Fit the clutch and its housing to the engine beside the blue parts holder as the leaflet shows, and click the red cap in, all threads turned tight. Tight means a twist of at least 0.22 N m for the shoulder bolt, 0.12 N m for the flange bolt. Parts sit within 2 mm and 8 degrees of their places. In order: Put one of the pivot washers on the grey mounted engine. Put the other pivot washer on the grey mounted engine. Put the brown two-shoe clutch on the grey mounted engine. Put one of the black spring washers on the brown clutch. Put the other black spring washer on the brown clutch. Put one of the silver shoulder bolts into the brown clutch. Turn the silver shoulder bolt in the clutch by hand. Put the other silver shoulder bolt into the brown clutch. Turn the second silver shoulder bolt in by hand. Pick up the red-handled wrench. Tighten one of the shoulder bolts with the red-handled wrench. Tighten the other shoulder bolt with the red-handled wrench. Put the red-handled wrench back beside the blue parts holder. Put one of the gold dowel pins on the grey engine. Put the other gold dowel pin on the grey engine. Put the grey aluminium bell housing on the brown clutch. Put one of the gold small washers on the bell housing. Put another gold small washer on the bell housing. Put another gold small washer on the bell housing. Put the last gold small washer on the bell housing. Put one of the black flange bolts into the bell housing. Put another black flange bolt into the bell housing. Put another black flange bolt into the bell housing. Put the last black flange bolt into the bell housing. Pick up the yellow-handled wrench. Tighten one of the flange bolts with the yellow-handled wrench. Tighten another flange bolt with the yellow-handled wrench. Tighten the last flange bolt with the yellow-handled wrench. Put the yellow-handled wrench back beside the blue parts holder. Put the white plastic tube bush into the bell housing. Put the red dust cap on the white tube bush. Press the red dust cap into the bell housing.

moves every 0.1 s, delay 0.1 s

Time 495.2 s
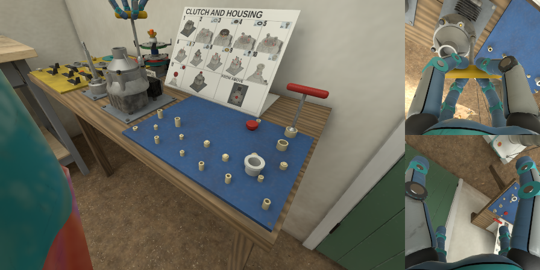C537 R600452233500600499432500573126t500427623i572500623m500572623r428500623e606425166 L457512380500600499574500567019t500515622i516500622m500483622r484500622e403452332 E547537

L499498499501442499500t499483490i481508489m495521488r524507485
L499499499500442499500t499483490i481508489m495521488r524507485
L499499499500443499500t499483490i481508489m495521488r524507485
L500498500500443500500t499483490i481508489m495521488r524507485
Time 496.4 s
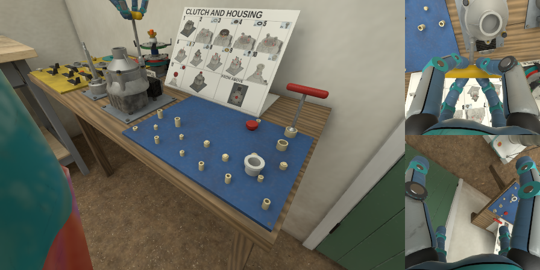C537 R600452233500600499432500573126t500427623i572500623m500572623r428500623e606425166 L457512380500600500400500498019t500515622i516500622m500483622r484500622e403451332 E547537

Lt499483490i481508489m495520488r524507485
Lt499483490i481508489m495520488r524507485
L500499500500500500500t499483490i481508489m495520488r524507485
Lt499483490i481508489m495520488r524507485
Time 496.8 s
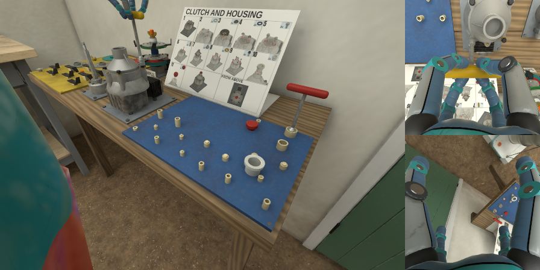C537 R600452233500600499432500573126t500427623i572500623m500572623r428500623e606425166 L457512380500600500401500488019t500515622i516500622m500483622r484500622e403451331 E547537

Lt499483490i481508489m495520488r524507485
Lt499483490i481508489m495520488r524507485
Lt499483490i481508489m495520488r524507485
L499500500t499483490i481508489m495520488r524507485
L499502500t499483490i481508489m495520488r524507485
L499503500t499483490i481508489m495520488r524507485
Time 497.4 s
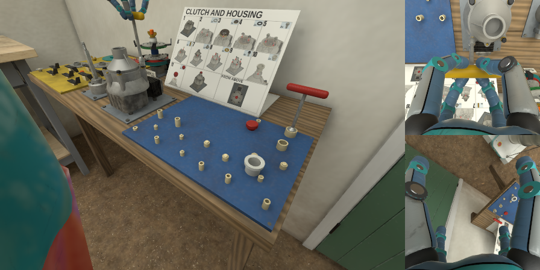C537 R600452233500600499432500573126t500427623i572500623m500572623r428500623e606425166 L457512381500600500401500488019t500515622i516500622m500483622r484500622e403451331 E547537

L500503499t499483490i481508489m495520488r524507485
Lt499483490i481508489m495520488r524507485
Lt499483490i481508489m495520488r524507485
Lt499483490i481508489m495520488r524507485
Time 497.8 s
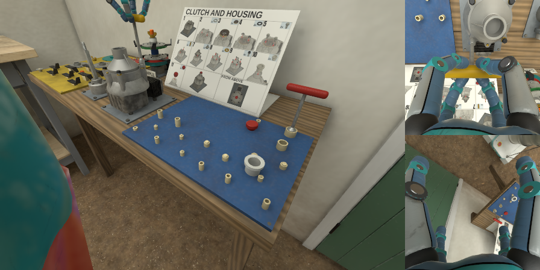C537 R600452233500600499432500573126t500427623i572500623m500572623r428500623e606425166 L457513381500600500401500488019t500515622i516500622m500483622r484500622e403452332 E547537

Lt499483490i481508489m495520488r524507485
L499500500500502500500t499483490i481508489m494520488r524507485
L499500500500511500500t499483490i481508489m494520488r524507485
L499500500500523501500t499483490i481508489m494520488r524507485
L500499499500537501500t499483490i481508489m494520488r524507485
L500500499500548500500t499483490i481508490m494520489r524507485
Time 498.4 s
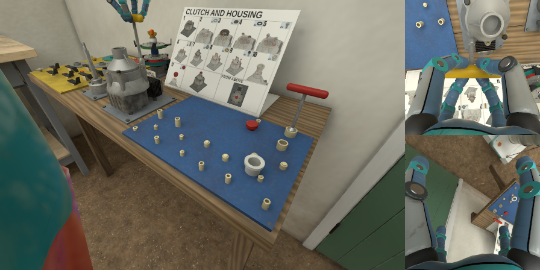C537 R600452233500600499432500573126t500427623i572500623m500572623r428500623e606425166 L457513381500600500400500504019t500515622i516500622m500483622r484500622e403452332 E547537

L500500500499553500500t499483490i481508490m494520489r524507485
L500500500499555501500t499483490i481508490m494520489r524507485
L500500499500556501500t499483490i481508489m494520488r524507485
L500500499500556500500t499483490i481508489m494520488r524507485
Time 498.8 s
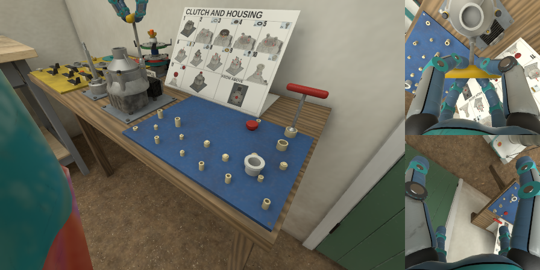C537 R600452233500600499432500573126t500427623i572500623m500572623r428500623e606425166 L457513381500600500430500571019t500515622i516500622m500483622r484500622e403452332 E547537

L500500499499555500500t499483490i481508489m494520488r524507485
L499500500499555501500t499483490i481508489m494520488r524507485
L499500500500556501500t499483490i481508489m494520488r524507485
L500500499500556500500t499483490i481508489m494520488r524507485
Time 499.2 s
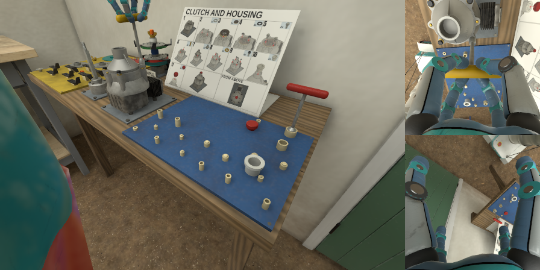C537 R600452233500600499432500573126t500427623i572500623m500572623r428500623e606425166 L457513381500600500504500600019t500515622i516500622m500483622r484500622e403452332 E547537

L499500499499555500500t499483490i481508490m494520489r524507485
L499500499499555501500t499483490i481508490m494520489r524507485
L499500500500556501500t499483490i481508490m494520489r524507485
L500500499500556501500t499483490i481508489m494520488r524507485
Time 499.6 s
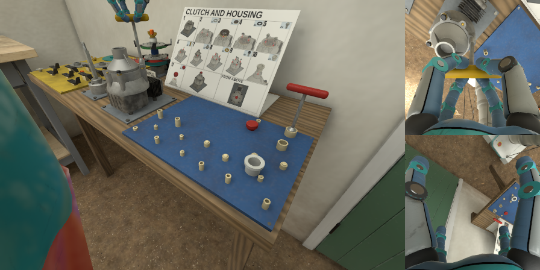C537 R600452233500600499432500573126t500427623i572500623m500572623r428500623e606425166 L457513381500600500576500565019t500515622i516500622m500483622r484500622e403453332 E547537

L499500499499555501500t499483490i481508489m494520488r524507485
L499500500499555501500t499483490i481508489m494520488r524507485
L499500500499556500500t499483490i481508490m494520488r524507485
L500500500499556500500t499483490i482508490m494520488r524507485
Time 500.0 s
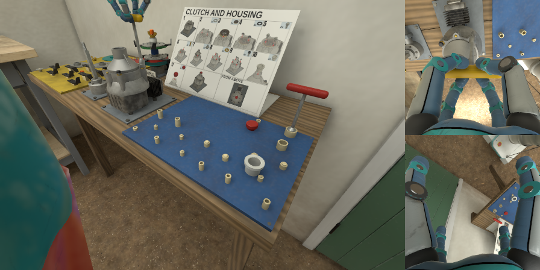C537 R600452233500600499432500573126t500427623i572500623m500572623r428500623e606425166 L457513381500600500599500489019t500515622i516500622m500483622r484500622e403453332 E547537

L499500500500555501500t499483490i482508490m494520488r524507485
L499500500500555501500t499483490i481508490m494520489r524507485
L499500500500555501500t499483490i481508490m494520489r524507485e501498500
L500500500499555500500t499483490i481508490m494520489r524507485
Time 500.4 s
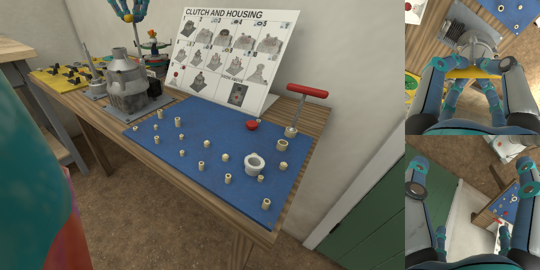C537 R600452233500600499432500573126t500427623i572500623m500572623r428500623e606425166 L457513381500600500560500420019t500515622i516500622m500483622r484500622e403453332 E547537

L500500499499555500500t499483490i482508490m494520488r524507485
L499500500500553501500t499483490i481508490m494520488r524507485
L499500500500543501500t499483490i481508490m494520488r524507485
L500500500500531500500t499483490i482508490m494520489r524507485
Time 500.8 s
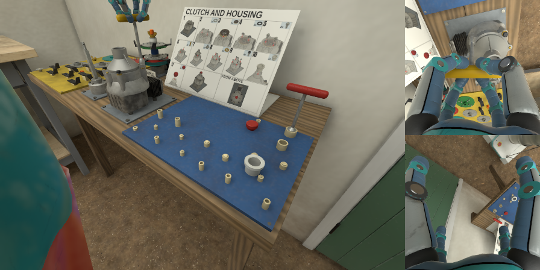C537 R600452233500600499432500573126t500427623i572500623m500572623r428500623e606425166 L457513381500600500484500401019t500515622i516500622m500483622r484500622e403453332 E547537

L500500500500514500500t499483490i482508490m494520489r524507485
L500499500500500500500t499483490i482508490m494520489r524507485
L500497500500495500500t499483490i482508490m494520488r524507485
L500494500500493500500t499483490i481508490m494520489r524507485
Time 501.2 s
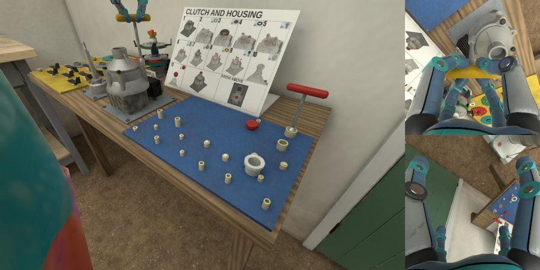C537 R600452233500600499432500573126t500427623i572500623m500572623r428500623e606425166 L457513381500600500460500409019t500515622i516500622m500483622r484500622e403453332 E547537

L500494499501482500500t499483490i481508490m494520489r524507485
L500495499501468500500t499483490i481508490m494520489r524507485
L500497499501457499500t499483490i481508489m494520488r524507485
L500498500500450499500t499483490i481508489m494520488r524507485
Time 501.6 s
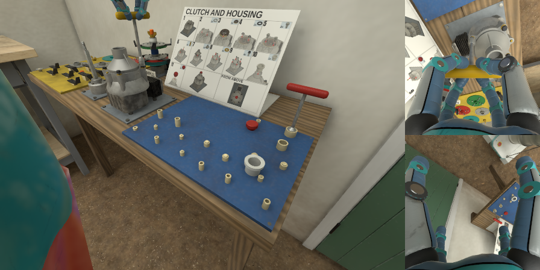C537 R600452233500600499432500573126t500427623i572500623m500572623r428500623e606425166 L457512381499600500485500401019t500515622i516500622m500483622r484500622e403453332 E547537

L500498500500446499500t499483490i481508489m494520488r524507485
L500498500500446500500t499483490i481508490m494520489r524507485
L500499499501446500500t499483490i481508490m494520489r524507485
L500499499501446499500t499483490i481508490m494520489r524507485
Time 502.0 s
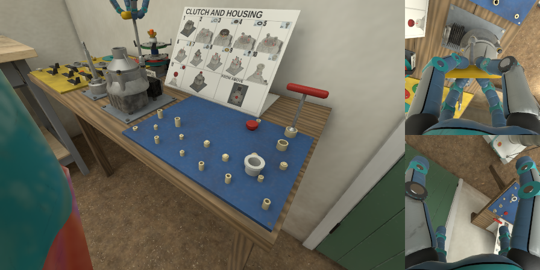C537 R600452233500600499432500573126t500427623i572500623m500572623r428500623e606425166 L458512381500600499558500419019t500515622i516500622m500483622r484500622e403453332 E547537

L499498500501446499500t499483490i481508489m494520488r524507485
L499498500500448499500t499483490i481508489m494520488r524507485e501497500
L500499499500457500500t499483490i481508489m494520488r524507485
L500498499501469500500t499483490i481508490m494520489r524507485
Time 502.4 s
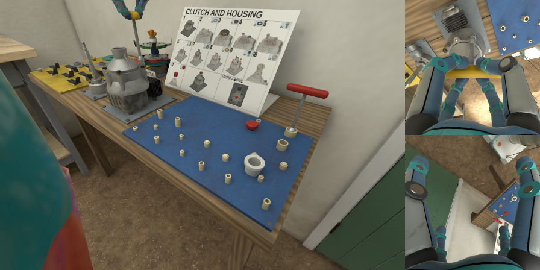C537 R600452233500600499432501573126t500427623i572500623m500572623r428500623e606425166 L458512381500600499599500484019t500515622i516500622m500483622r484500622e403453332 E547537

L500499499500484500500t499483490i481508490m494520489r524507485
Lt499483490i481508490m494520489r524507485
Lt499483490i481508489m494520488r524507485
L499498500t499483490i481508489m494520488r524507485
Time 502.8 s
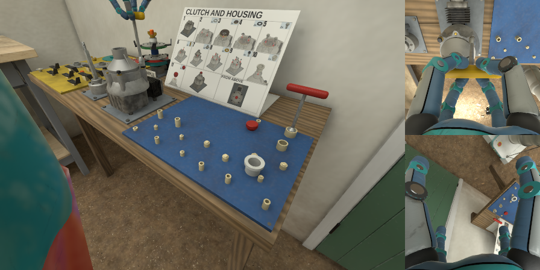C537 R600452233500600499432500573126t500427623i572500623m500572623r428500623e606425166 L458512381500600499599500512019t500515622i516500622m500483622r484500622e404453332 E547537

Lt499483490i481508489m494520488r524507485
L500499500501500500500t499483490i481508490m494520489r524507485
Lt499483490i481508490m494520489r524507485
L500500499t499483490i481508490m494520489r524507485
L500502499t499483490i481508489m494520488r524507485
